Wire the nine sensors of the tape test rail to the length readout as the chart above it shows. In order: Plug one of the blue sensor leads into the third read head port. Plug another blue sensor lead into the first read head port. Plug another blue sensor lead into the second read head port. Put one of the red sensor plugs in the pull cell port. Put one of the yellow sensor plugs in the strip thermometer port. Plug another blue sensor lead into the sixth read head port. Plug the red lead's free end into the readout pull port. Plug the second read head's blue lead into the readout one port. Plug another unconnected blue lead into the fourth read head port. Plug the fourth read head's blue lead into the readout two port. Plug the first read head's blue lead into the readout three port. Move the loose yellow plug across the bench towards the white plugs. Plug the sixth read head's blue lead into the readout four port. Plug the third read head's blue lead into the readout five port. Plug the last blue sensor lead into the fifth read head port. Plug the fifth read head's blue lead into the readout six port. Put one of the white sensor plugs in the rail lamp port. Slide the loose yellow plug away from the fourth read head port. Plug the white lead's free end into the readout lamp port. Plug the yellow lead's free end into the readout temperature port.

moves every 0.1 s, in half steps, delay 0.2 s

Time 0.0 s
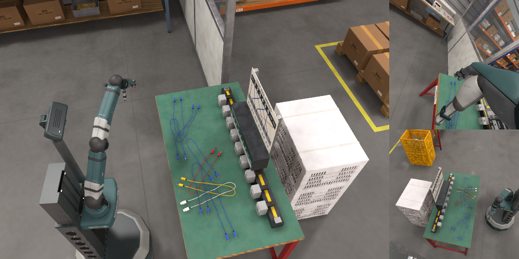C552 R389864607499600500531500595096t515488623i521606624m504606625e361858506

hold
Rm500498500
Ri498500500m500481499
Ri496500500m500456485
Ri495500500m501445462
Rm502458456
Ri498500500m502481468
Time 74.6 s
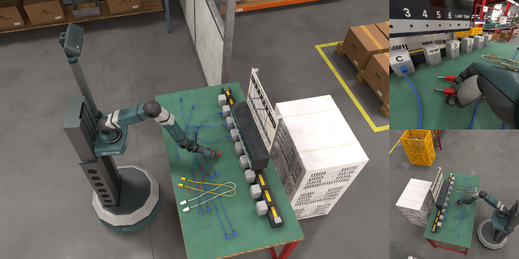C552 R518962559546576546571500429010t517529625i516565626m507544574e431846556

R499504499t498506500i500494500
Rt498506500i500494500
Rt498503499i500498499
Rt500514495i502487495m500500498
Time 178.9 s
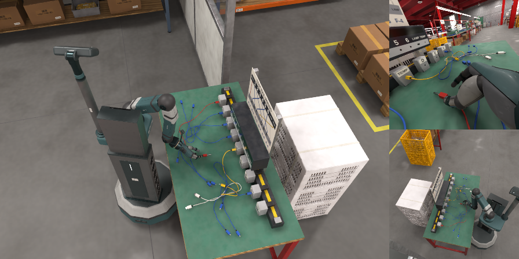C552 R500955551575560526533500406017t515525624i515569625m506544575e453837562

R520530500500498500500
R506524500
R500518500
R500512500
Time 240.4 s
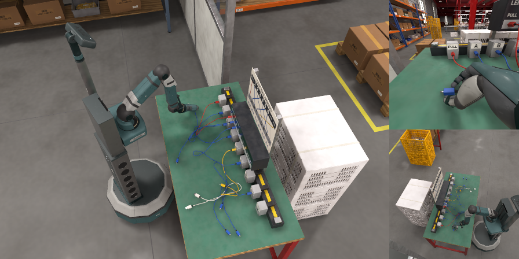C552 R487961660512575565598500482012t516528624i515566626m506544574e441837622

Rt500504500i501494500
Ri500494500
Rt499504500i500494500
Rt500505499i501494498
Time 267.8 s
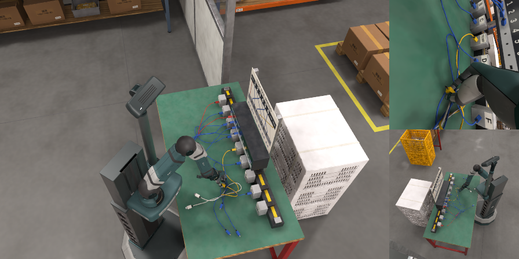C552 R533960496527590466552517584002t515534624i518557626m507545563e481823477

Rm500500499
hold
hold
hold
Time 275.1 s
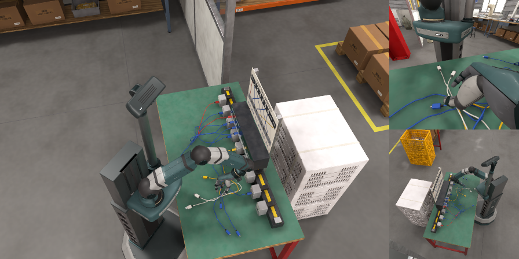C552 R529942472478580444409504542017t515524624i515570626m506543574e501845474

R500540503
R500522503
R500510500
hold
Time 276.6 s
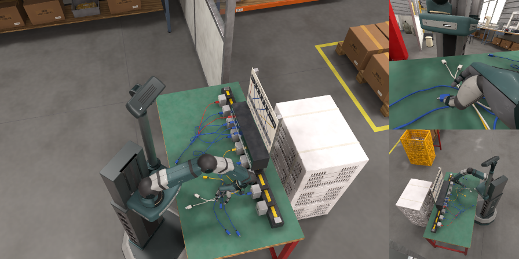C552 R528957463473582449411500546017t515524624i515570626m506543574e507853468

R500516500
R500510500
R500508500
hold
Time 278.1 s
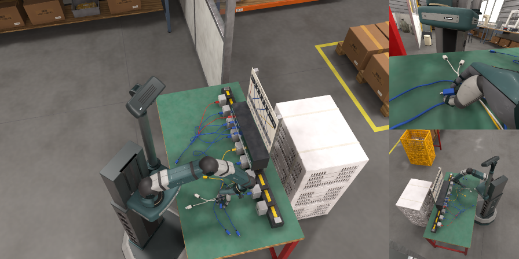C552 R528961463474582449411500546010t517527625i516562626m506543574e508856468

Rt498507499i501493499
Rt498510497i501491497
Rt500523492i504479491m500500497
Rt501534486i506469484
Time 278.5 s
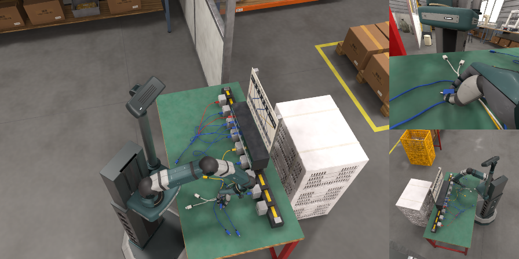C552 R528961463474582449411500546005t517529625i516556626m506543574e508856468

Rt502536484i507467482m500500497
Rm500500497
Rm500500497
Rm500500497
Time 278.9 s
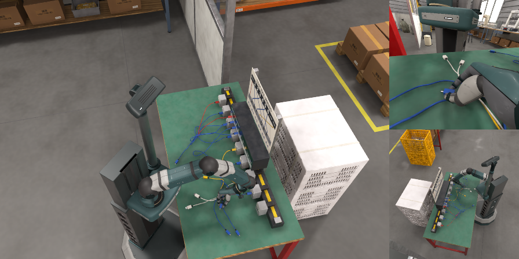C552 R528961463474582449411500546002t518532625i516554626m506543571e508856468

Rt502535484m500500497
R499498496
R498480480500506500500i507467482m500500497
R497458456500512500500
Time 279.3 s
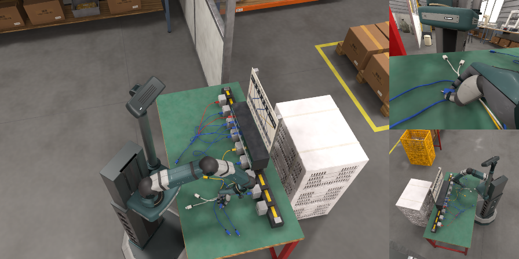C552 R528961462473582449411500546002t518532625i516555626m506543567e508856468

R495442422500522500500t502535484m500500497
R494440398500530500500
R492440388496538498500
R494442398486542497500m500501499
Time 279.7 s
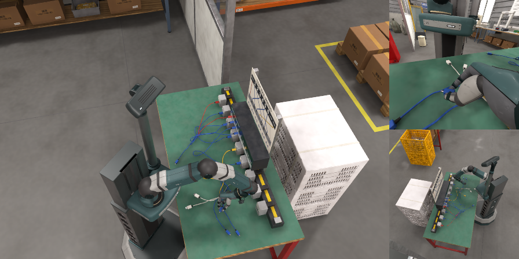C552 R527951448467582454419500559002t518532625i516555626m506544564e505848456

R497448448468544492500
R504458504452544488500
R509468550444542485500
R511478570444542482500
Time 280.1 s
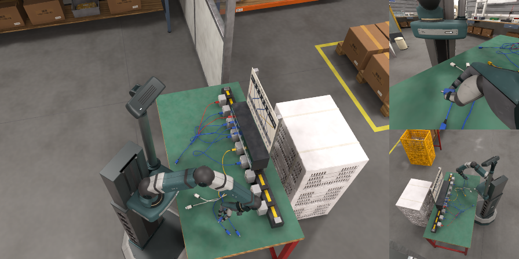C552 R526940435457575450442519579002t518533625i516555626m506544563e500840447

R511484572448544481500
R511488570451548478500
R511490567454552475500
R511492564459554475500
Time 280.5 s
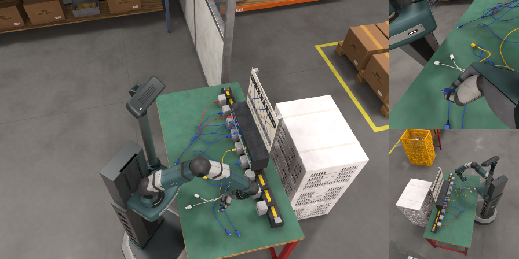C552 R528935450448560439474557578002t518533625i516555626m506545563e496834457

R511492561462558475500
R511492561467560474500
R511492561471560473500
R511490561474562473500
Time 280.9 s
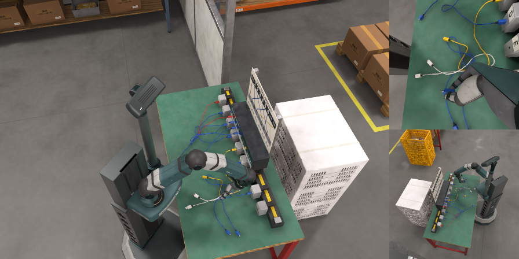C552 R530933467434555449521579557002t518533625i516555626m506545563e492830463

R510492560477564473500
R510492560481566471500
R509490558485566473500
R509490558488568473500
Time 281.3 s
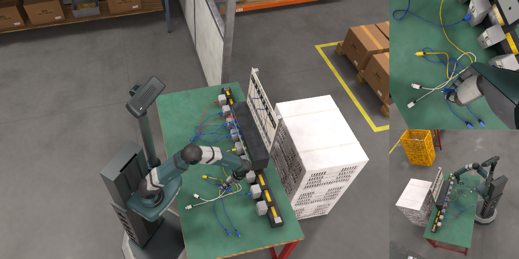C552 R531932481427563473557578526002t518533625i516555626m506545563e486824467

R507490560492568474500
R507490562496568473500
R504490562501570475500
R504490562503570477500
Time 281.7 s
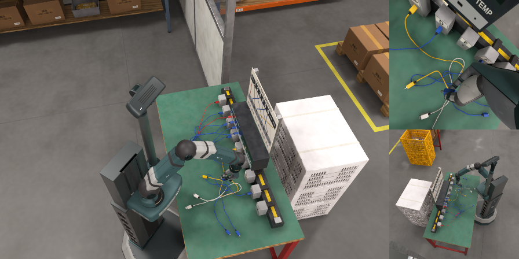C552 R533930496435576505575565490002t518533625i516555626m506545563e479819470

R504490562508570479500
R504492565512568478500
R501492565516568479500
R501492565519568482500
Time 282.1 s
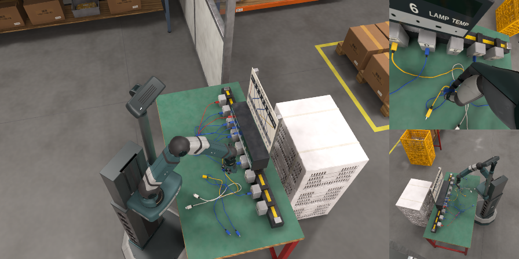C552 R534929509454582534572557460002t518533625i516555626m506545563e471815472

R501494568524568485500
R501496568527568488500
R500494569531566489500
R500494569534564492500
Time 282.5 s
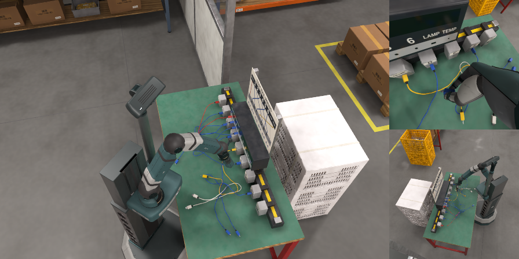C552 R536928524487577562552558438002t518533625i516555626m506545563e466813475

R501496571537564495500
R501496571540562498500
R503496572542560501500
R506498572544556502500
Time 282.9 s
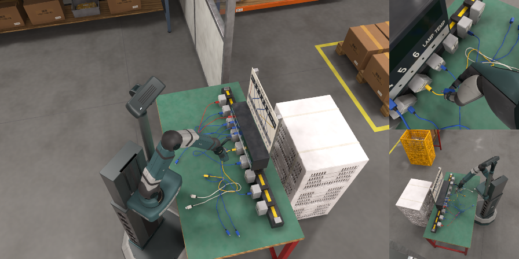C552 R537926539523559578525574437002t518533625i516555626m506545563e464813480

R523504570544552505500
R541508563537546506500
R547512543524530505500
R542512521
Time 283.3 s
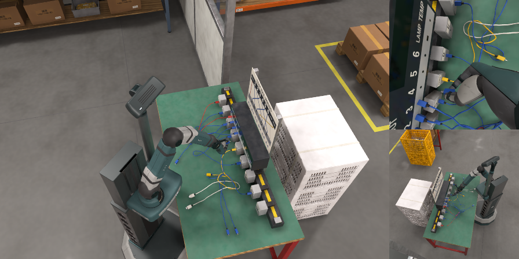C552 R543926554551537578501590457002t518533625i516555626m506545563e467818487

R531508506501504499500
R518506502500502500500
R508502500
R504502499
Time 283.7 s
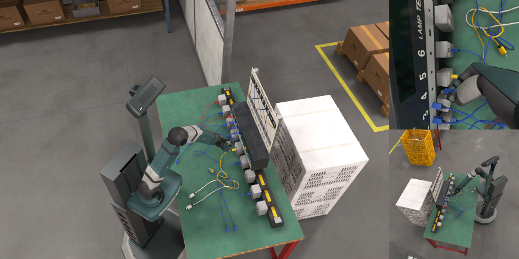C552 R550927557556534576498592461002t518533625i516555626m506545563e471822490

hold
hold
hold
R500498500
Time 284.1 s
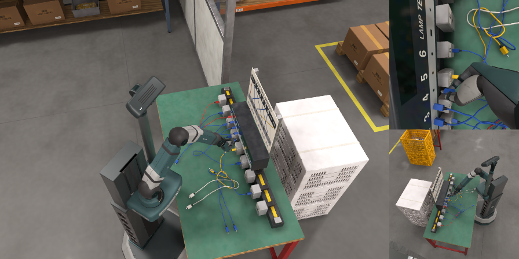C552 R551928557556534576498592461002t518533625i516555626m506545563e471822490

hold
hold
hold
hold
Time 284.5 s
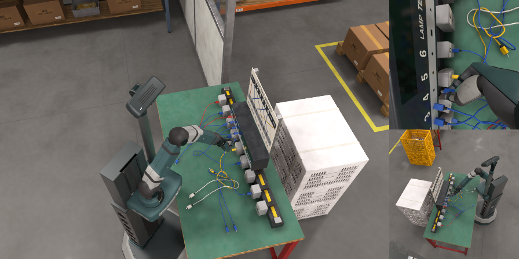C552 R551928557556534576498592461002t518533625i516555626m506545563e471822490

hold
R507498502496500504500
R514498503493500507500
R518498502
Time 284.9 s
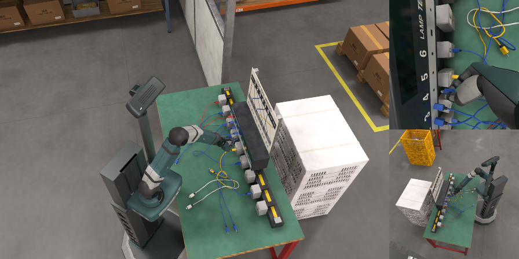C552 R551928557556535575497591460002t518533625i516555626m506545563e471822490

R518498502
R517498503
R516500502499500501500
R513500502
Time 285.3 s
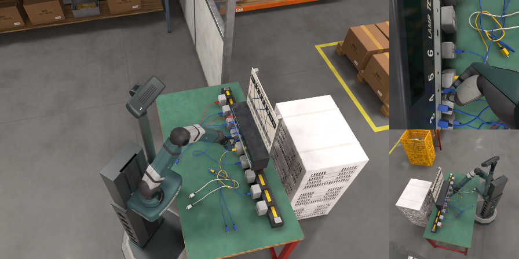C552 R555927558555538574495590457002t518533625i516555626m506545563e473824491

R510498502500500500500
R507498502i507466480
hold
hold
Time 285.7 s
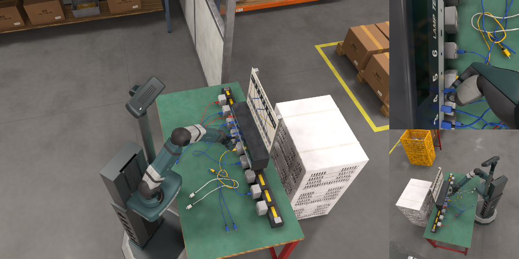C552 R556927558555539574495590457002t517533625i516555626m506545563e474824491

hold
hold
R508498503t502536483i507464479
R511498506t503537482i508463478
R513498507
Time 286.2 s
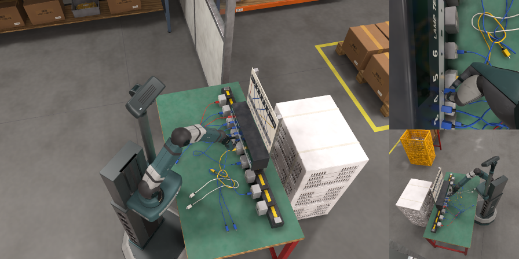C552 R557927558555539574495590457002t517533624i516555626m506545563e474825491

R515498507
R517496509
R518496507
R517496509501500499500
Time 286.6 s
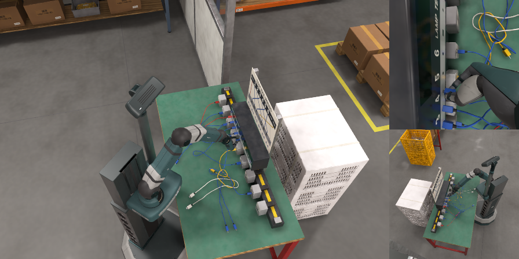C552 R558927558555539574494590456001t516534624i516556626m506545563e475825492

R513496510
R514496512
R513496510
hold
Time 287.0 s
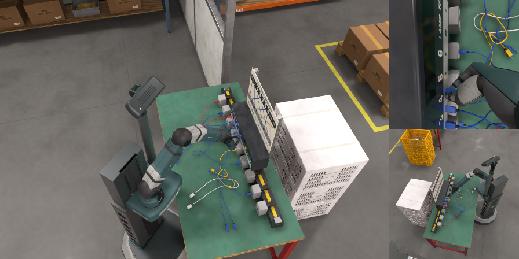C552 R559927559555539574494590456001t514535624i516556626m506545563e476826492

hold
R506498506t502519493i504479491
R501500501t501500500i500499500
R500500500t500498500i500502500
Rt500496500i500504500
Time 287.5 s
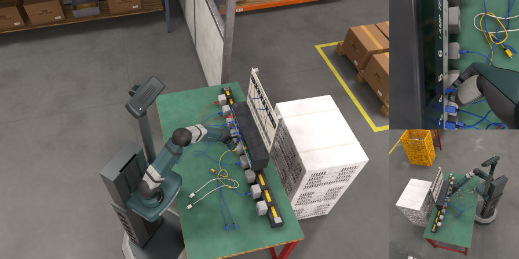C552 R559927558555539574495590457002t514534624i516558627m506545563e475825491

Rt500490500i499511499m500500502
R499500499t500490500i499511498m500499505
R489494488t500496500i499507498m500499504
R479484476500502500500t501501500i500501499m500499507
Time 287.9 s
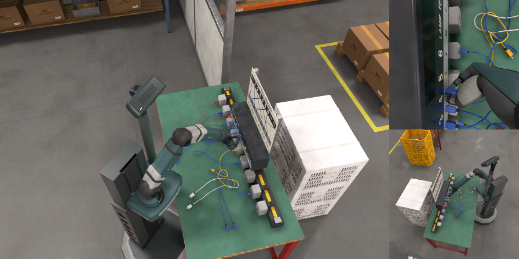C552 R559927558555539574495590457017t514524624i515568625m506544566e475825491

R467468468i500498500
R458458465m500500505
R461458471
R469462477m500500502
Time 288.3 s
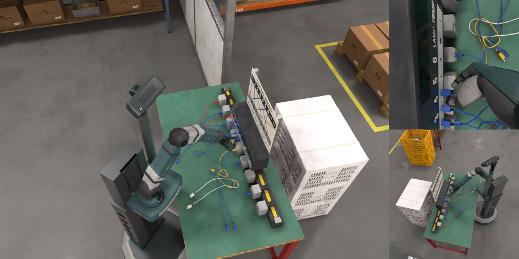C552 R552920552556538574495590457014t515526624i515568625m506543572e469819486

R478472485
R486482491m500501501
R492492497
R496496498
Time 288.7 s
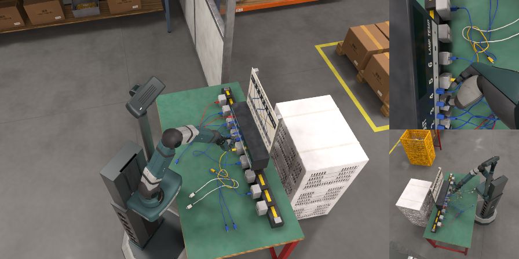C552 R548915549556538574495590457014t515526624i515567625m507543574e463814482

hold
hold
hold
R499502487489488500500t500498500i500502500
R496504473477474500500
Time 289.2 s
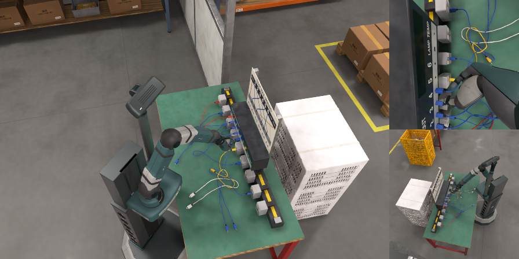C552 R547915548556539574494590457014t515526624i515567625m507544574e463813481

R495504460468458498500
R495506452462446501500
R495508449460442502500
R495510446462440506500
